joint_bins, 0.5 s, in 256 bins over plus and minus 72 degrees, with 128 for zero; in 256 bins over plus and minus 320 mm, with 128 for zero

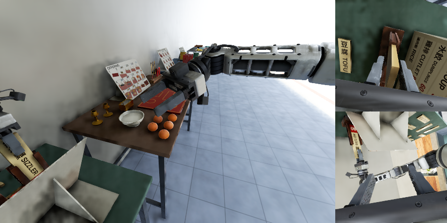R joints 117 44 -112 95 -4 64 97, 401 -40 358, -32 87 -37, -94 -34 0, 66. L joints 108 58 -105 83 -81 92 -6, 488 367 207, 0 1 -100, -50 -87 0, 30. Torso joints 351. Base. Camera 128 -19 498, 84 -18 -51, -21 -98 0

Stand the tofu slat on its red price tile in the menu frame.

128 128 128 128 128 128 128 153 137 124 133 121 132 142 131 152 128 128 128 128
